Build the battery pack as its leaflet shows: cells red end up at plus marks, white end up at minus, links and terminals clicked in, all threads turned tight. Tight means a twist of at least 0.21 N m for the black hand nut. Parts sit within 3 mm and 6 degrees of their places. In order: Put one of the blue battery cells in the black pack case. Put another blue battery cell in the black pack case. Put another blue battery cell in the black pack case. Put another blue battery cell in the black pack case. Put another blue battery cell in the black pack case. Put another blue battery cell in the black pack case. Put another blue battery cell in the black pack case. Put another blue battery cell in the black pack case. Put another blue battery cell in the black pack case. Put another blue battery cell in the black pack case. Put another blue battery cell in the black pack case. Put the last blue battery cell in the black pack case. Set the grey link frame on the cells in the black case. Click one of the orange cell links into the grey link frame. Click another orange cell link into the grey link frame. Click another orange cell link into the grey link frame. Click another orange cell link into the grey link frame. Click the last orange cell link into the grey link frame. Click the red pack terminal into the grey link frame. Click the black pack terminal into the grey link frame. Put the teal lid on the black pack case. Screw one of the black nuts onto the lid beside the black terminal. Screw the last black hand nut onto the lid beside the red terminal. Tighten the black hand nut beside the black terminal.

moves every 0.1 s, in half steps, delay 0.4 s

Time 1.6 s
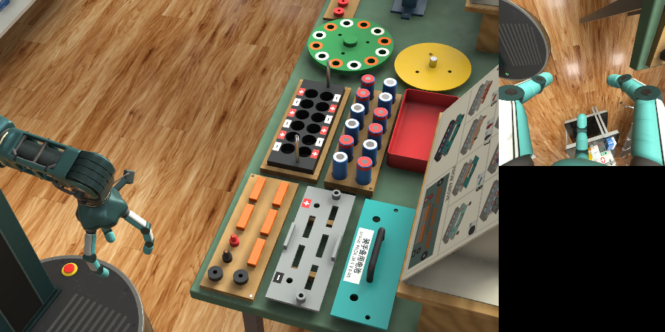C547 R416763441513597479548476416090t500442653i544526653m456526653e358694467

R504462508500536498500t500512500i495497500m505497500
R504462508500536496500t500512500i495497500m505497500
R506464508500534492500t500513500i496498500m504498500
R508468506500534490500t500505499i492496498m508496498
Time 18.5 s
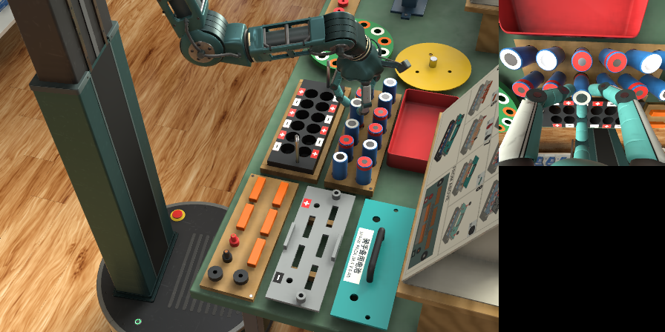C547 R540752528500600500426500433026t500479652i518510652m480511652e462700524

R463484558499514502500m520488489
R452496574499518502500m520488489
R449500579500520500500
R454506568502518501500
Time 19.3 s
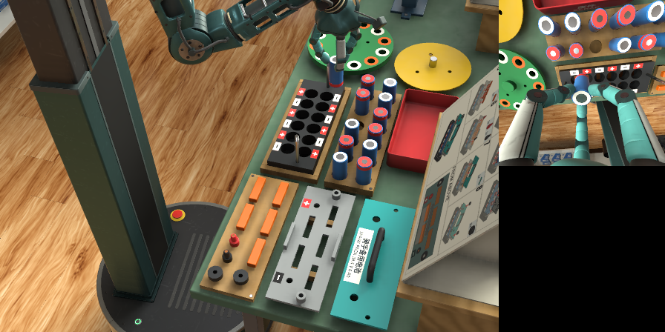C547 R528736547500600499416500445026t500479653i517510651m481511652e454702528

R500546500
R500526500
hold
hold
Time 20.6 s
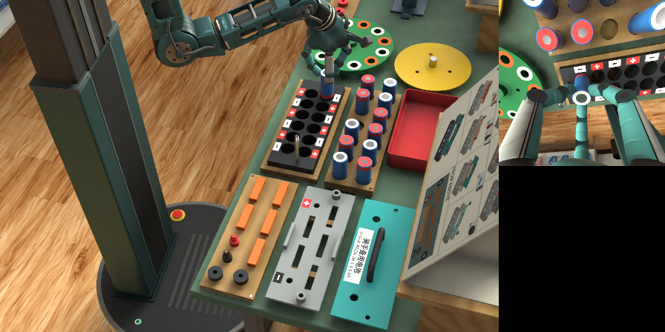C547 R525752552500600502414501450026t500479653i517510652m481511652e446703528

R500516500m519487489
R500514500m519487489
R500510500m519487489
R500506500i482490490m519486489
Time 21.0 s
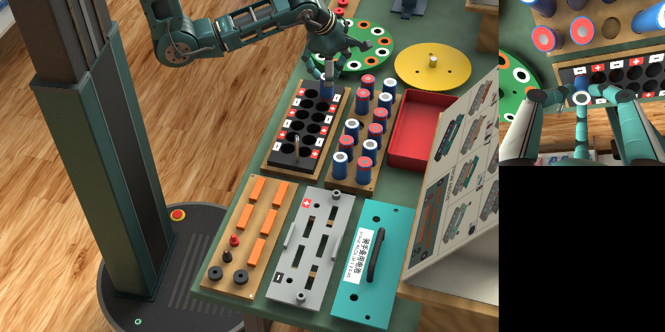C547 R525754552500600502414501450026t500479653i517510652m481511652e446703528

Ri482490490m519486489
Ri482490490m519486489
Ri482490490m519486489
Rm519486489
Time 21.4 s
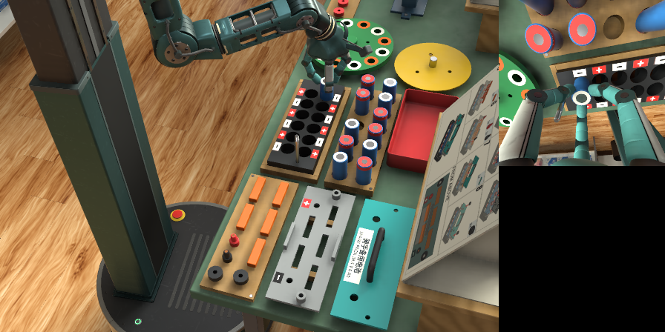C547 R525758552500600502414501450026t500479653i517510652m481511652e445703528

R500500500t500513494i486493493m515489492
Rt500504498i495497498m505496498
Rt500499500i501500500m499500500
Rt500499500m499501500
Rt500499500i501501500m498501500
Rt500498500i502501500m498501500
Rt500497500i503502500m497501500
Rm498501500
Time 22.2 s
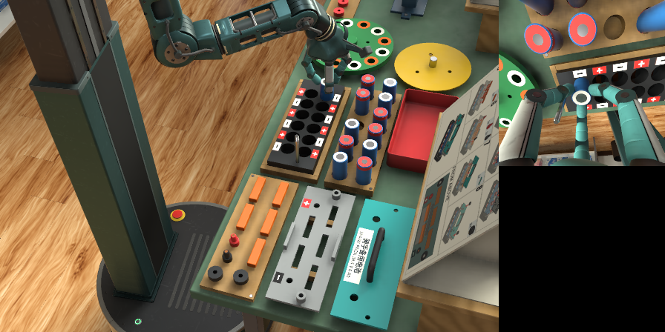C547 R525758552500600502414501450029t500477653i519511652m479512652e445703528

Rt500498500m499500500
hold
R500496500
R500482500i501501500
R502468499t500498499i503502500m499501500
R507464496500498500500
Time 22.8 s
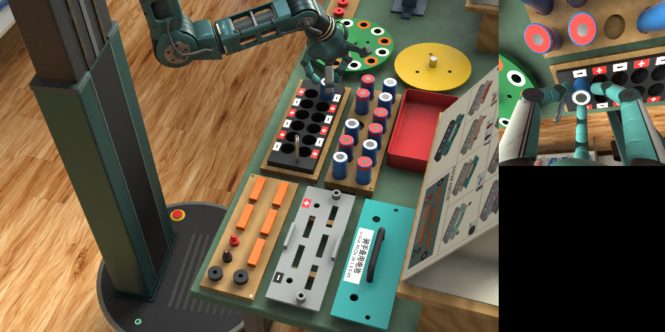C547 R525758552500600502414501450036t500474653i522513652m477514652e445703528

R515468490499496502500t500498500
R533484480498490501500
R550498470498484499500
R564506464498480499500
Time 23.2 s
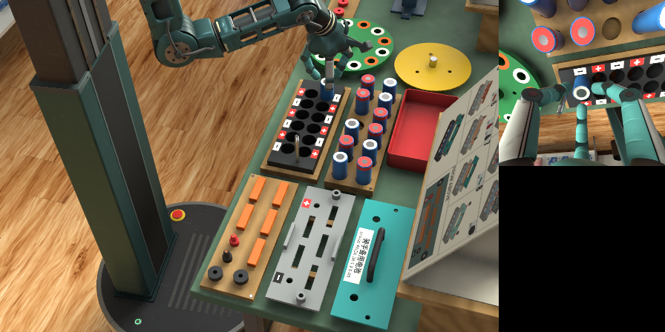C547 R526753552500600502414501449038t500473652i524514652m476514652e446703528

R567508461498480499500
R555506466500484500500
R538502475500488500500
R520500489
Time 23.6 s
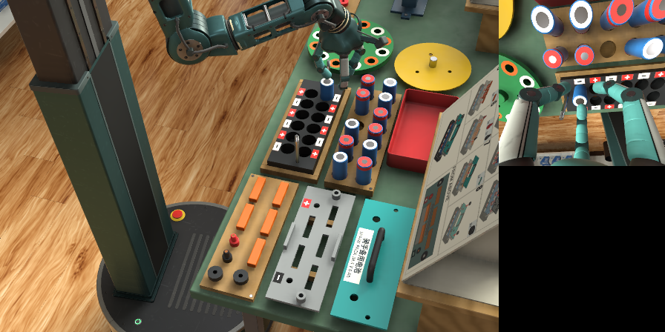C547 R534751547500600501419501442041t500471653i525515652m475514653e453702528

hold
hold
hold
hold
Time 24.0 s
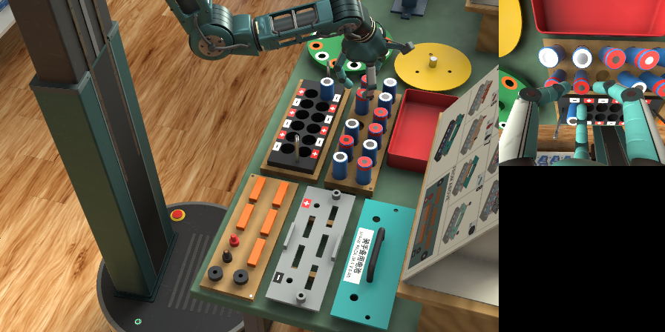C547 R545752540500600500426500433041t500471653i525515652m475514653e465699527

R500512500
R500524500
R500528500
R500526500
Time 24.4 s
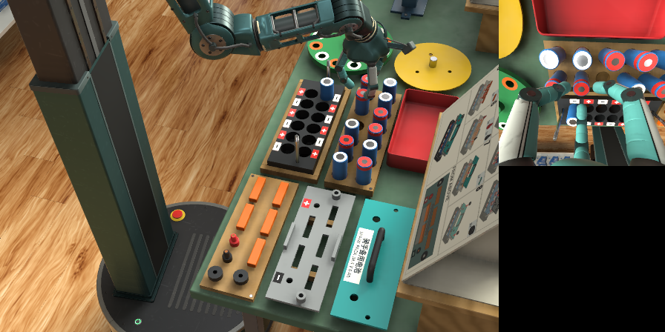C547 R545752540500600500426500433041t500471653i525515652m475514653e466699527

R500516500
hold
hold
R498500499t500504500i498499501m503499500
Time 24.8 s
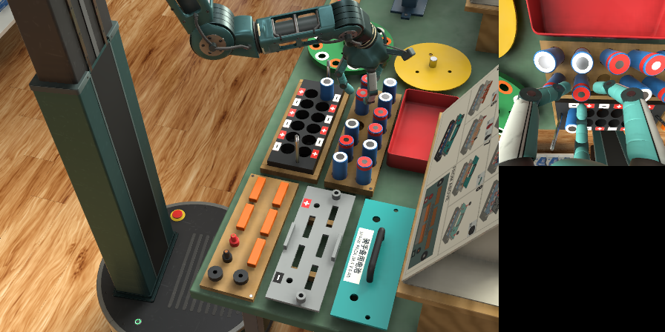C547 R545757540500600500426500433041t500471653i525515652m475514653e466699527

Rt500506500i497498501m504497500
Ri496498500
Rt500506500i495497500m505497500
Rt500506500i495497500m505497500
Rt500501500i495497500
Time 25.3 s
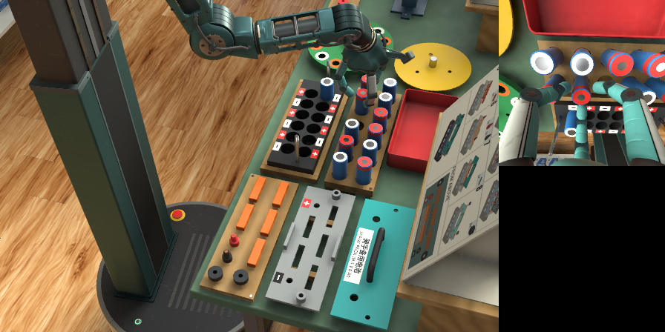C547 R545758540500600500426500433039t500473653i525514653m476514653e465699527

Rt500502499i498499499m502499499
Rt500508496i491495495m510495495
Rt500515493i484491491m517490491
Rt500519491i479488488m522487487
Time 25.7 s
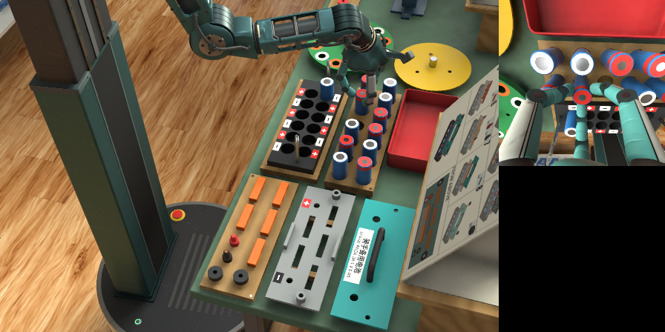C547 R545758540500600500425500433029t500478653i520512653m480511653e465699527

R500496500t500518492m521488488
R502482501t500512495i486492493m515491492
R500464500
R496450501
R485446502500504500500t500513495i485491493m516490492
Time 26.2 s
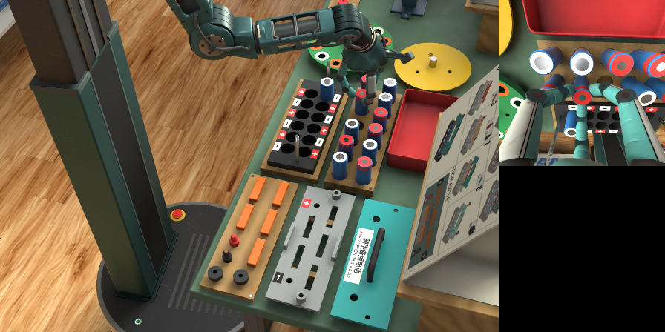C547 R544758540500600500426500433026t500480652i519511652m481511652e465699527

R467460505500510500500t500515493i483490491m518489490
R446478508500516500500t500516493i481489490m520488489
R427492509499522502500t500517492i480488489m521488488
R419498508499524502500
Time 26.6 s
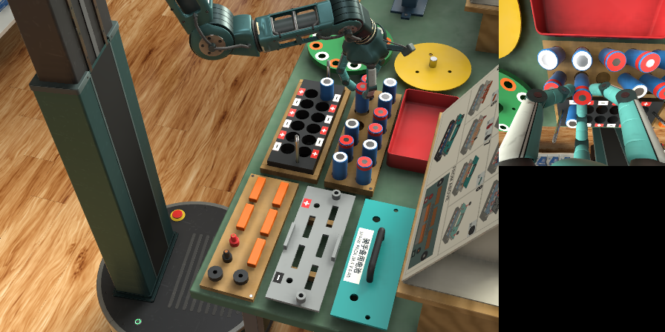C547 R544752540500600500426500433026t500479652i519511652m481511652e465699527

R431502508500522500500
R450506507500516500500
R474518503500508500500
R489526501
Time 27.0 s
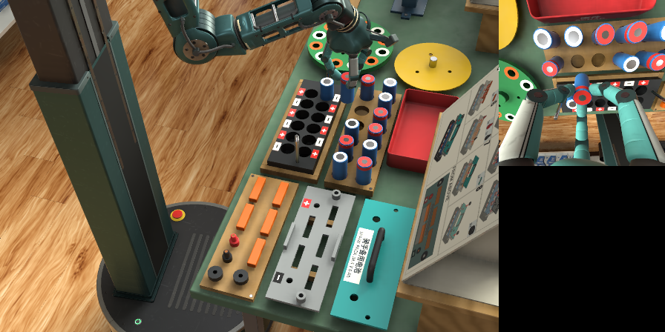C547 R533746542500600500418500442026t500480652i519511652m481511652e454702527

R498520499499500502500
R500506500
hold
hold
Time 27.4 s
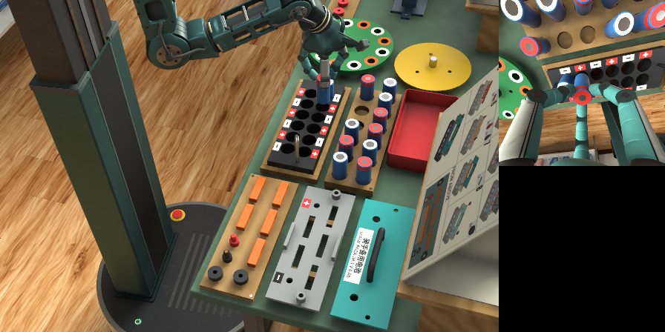C547 R522748543501600500412501453026t500480652i519511652m481511652e442703527

R500502500
R502506501
R499510502
R499510502
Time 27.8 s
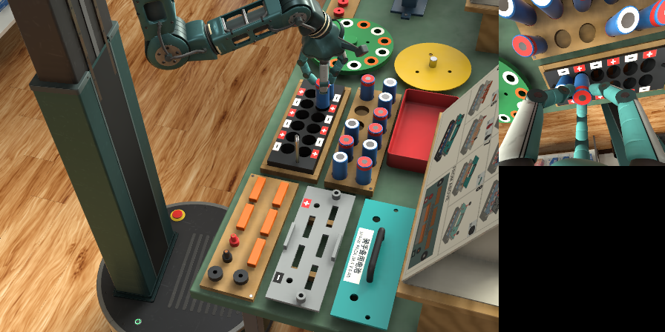C547 R522750543500600500412500453026t500480652i519511652m481511652e442703527

R500512500
R500512500
R500514500
R500516500
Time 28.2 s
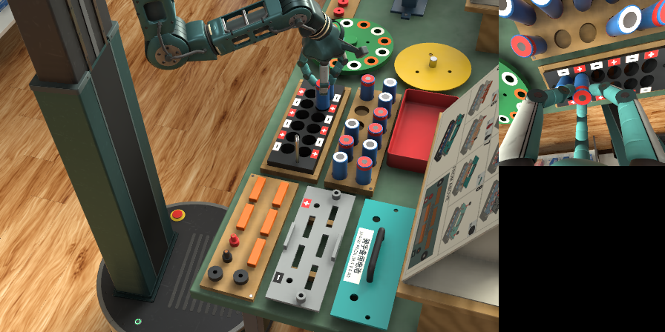C547 R522751543500600500412500453026t500480652i519511652m481511652e442703527

R498516499
R498514499
R500510500
R500506500
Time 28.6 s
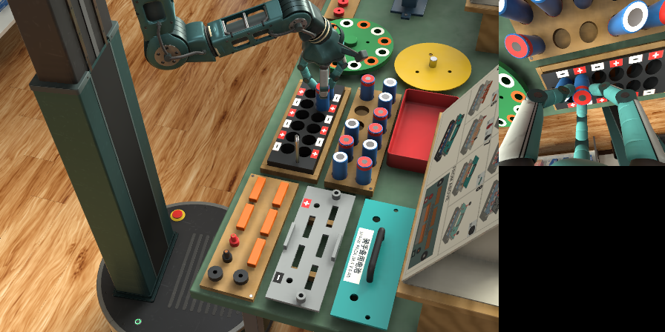C547 R522754543500600500412500453026t500480652i519511652m481511652e441703527

hold
hold
hold
R500500500t500509497i490494496m511493495
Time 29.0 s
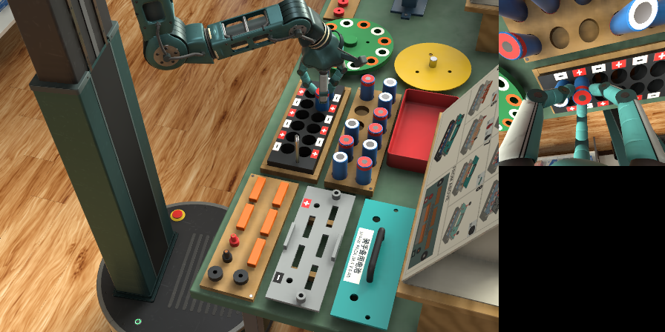C547 R522758543499600500412499453026t500480652i519511652m481511652e441703527

Rt500501500i499500500m501500500
Rt500499500i501500500m499500500
Rt500499500i501501500m499501500
Rt500498499i501501499m499501499
Rt500498499i502501499m498501499
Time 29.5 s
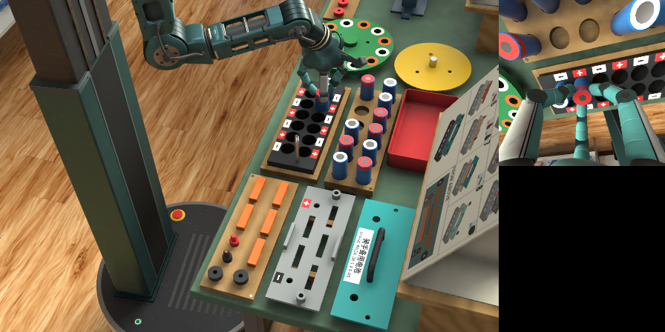C547 R522758543500600500412500453027t500479653i519511652m481511652e441703527

Rt500496499i503502499m497502499
Rt500497500i502501500m498501500
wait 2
R500488500
R501470498
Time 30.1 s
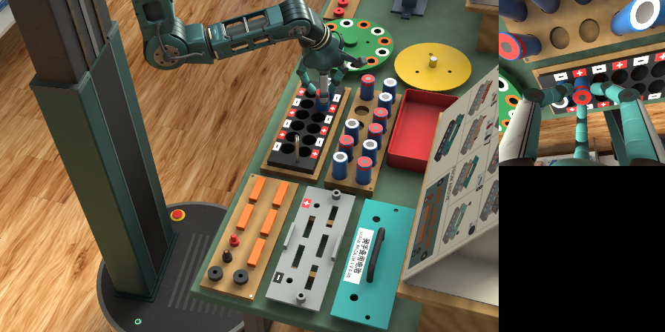C547 R522758543500600500412500453033t500475652i522513652m478513652e441703527

R504462493t500498500i502501500m498501500
R510466480499496502500
R521480460499490502500
R535494435500484500500
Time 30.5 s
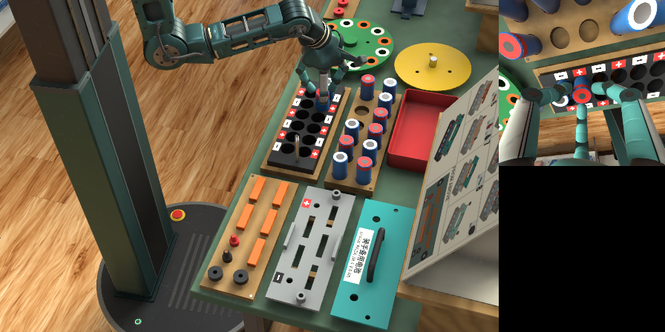C547 R522755543500600500412500452037t500473652i523513652m477513652e441703527

R542504416500478500500
R546506409500476500500
R542506418500480500500
R532504438501484498500
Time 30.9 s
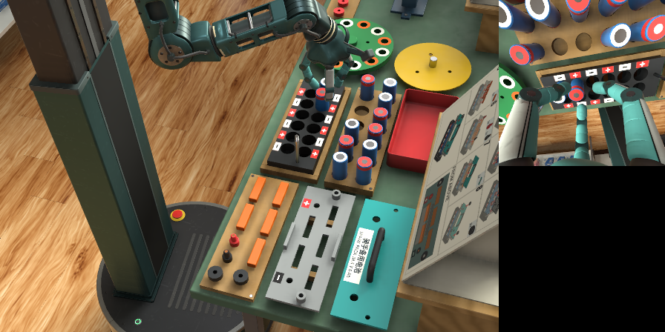C547 R525750537499600500414499448041t500472652i525514652m475514652e444703526

R518502464499490498500
R508500486498496499500
hold
hold
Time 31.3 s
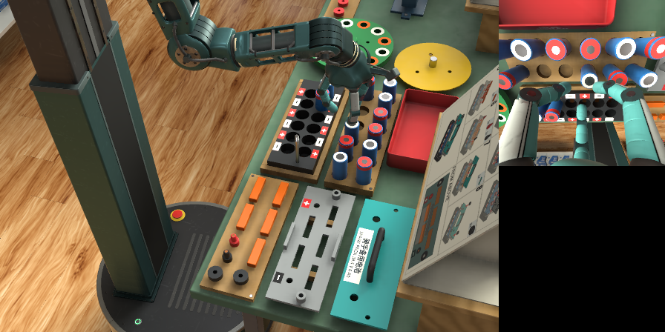C547 R534752519500600500424500435041t500472652i525514652m475514652e456701523

hold
hold
R498512499
R498524499
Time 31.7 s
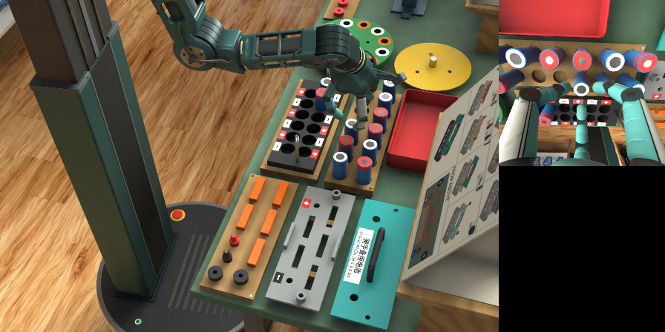C547 R536752516500600500426500433041t500472652i525514652m475514652e459701521

R500530500
R500526500
R500516500
hold
hold
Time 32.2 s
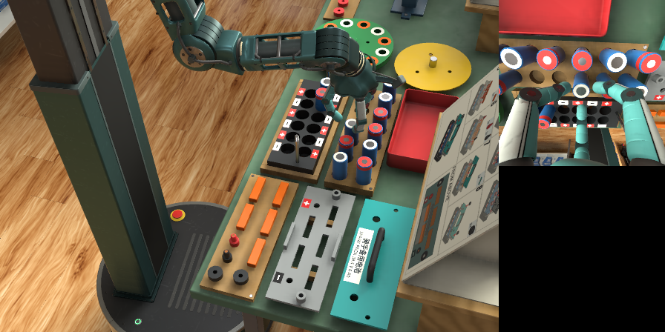C547 R536754516500600500426500433041t500472652i525514652m475514652e459701521

Rt500503500i498499500m502499500
Rt500505500i497498500m504498500
hold
Rt500505500i497498500m504498500
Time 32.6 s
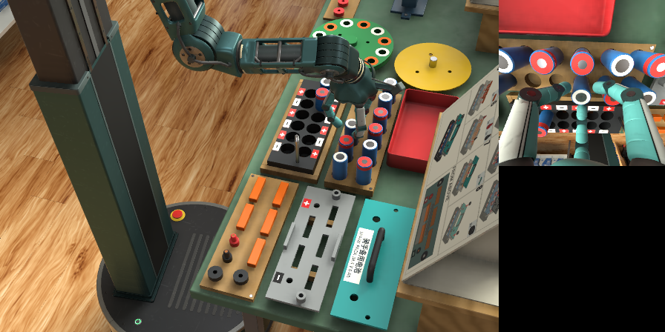C547 R536758516500600500426500433041t500472652i525514652m475514652e459701521

Rt500505500i497498500m504498500
Rt500505500i497498500m504498500
Rt500499500i497498500m500500501
R500500500t500503498i497498499m504498498
Rt500510495i490494495m512493494
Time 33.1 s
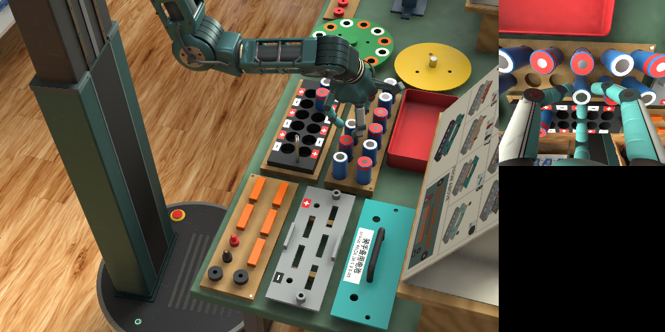C547 R536758516500600500426500433033t500476652i522513652m479512652e459701521

Rt500516493i484491491m519489490
R500496500t500512495i487492493m514492492
R500480500m514492493
R500462500
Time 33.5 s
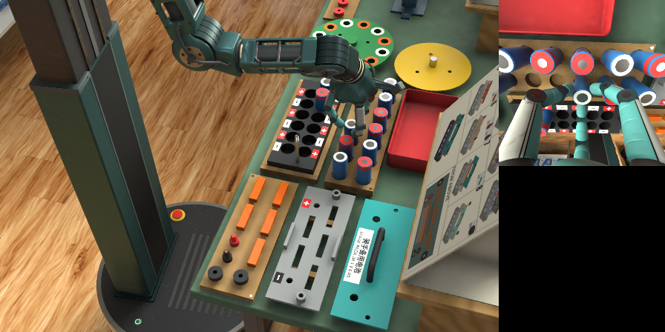C547 R536758516500600500426500433030t500477653i520512652m480512653e459701521

R496450505500502500500
R490446512500506500500t500512495i487492493m515491492
R474460528500514500500t500514494i485491492m517490491
R459480544500522500500t500515493i483490491m519489490
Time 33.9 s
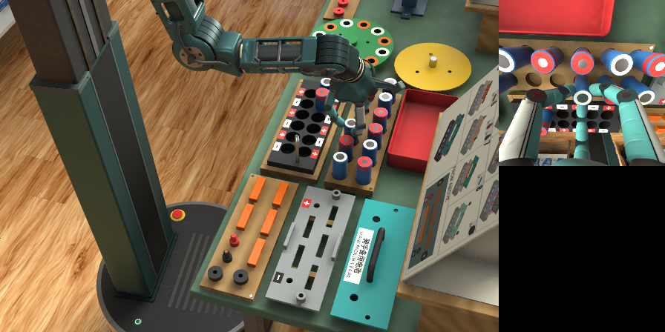C547 R536757516500600500426500433026t500480652i519511652m481511652e459701521

R444494559499528502500t500516493i482489490m519488489
R441498562500530500500
R448502552500526500500
R462506539502520501500
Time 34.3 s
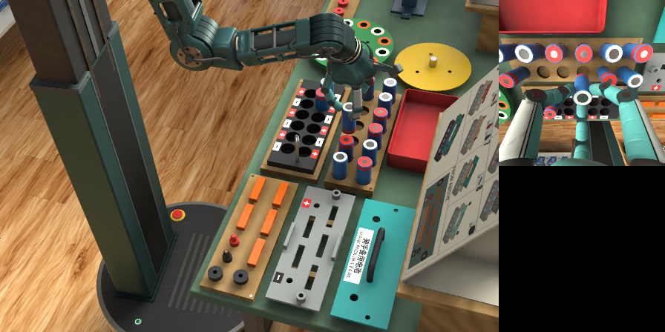C547 R533747519501600500422500437026t500480652i519511651m481511652e456701522

R479516523502512501500
R493526509
R498520501
hold
